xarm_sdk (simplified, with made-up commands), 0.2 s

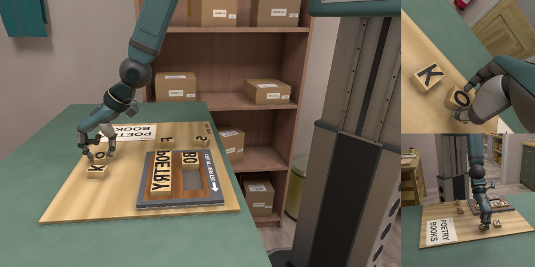R 602 -333 38, -4 -8 -100, 90 -44 0, 22, tips 15 20 124, 15 71 126, 7 43 74. Base. Camera 734 325 359, -52 -76 -39, -82 57 0
arm.set_servo_cartesian([602.5, -333.5, 38.3, 180.0, 5.1, 64.2])
arm.set_gripper_position(194)
arm.move_thumb(15.3, 20.3, 124.4)
arm.move_index(15.3, 71.0, 125.6)
arm.move_middle(6.6, 43.5, 74.3)
base.move(0.0, 0.0, 0.0)

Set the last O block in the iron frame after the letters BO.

arm.set_servo_cartesian([602.5, -333.5, 32.2, 180.0, 5.2, 64.3])
arm.set_gripper_position(139)
arm.move_thumb(15.3, 24.3, 124.4)
arm.move_index(15.3, 65.0, 125.6)
arm.move_middle(6.6, 43.5, 73.8)
base.move(0.1, 0.0, 0.0)
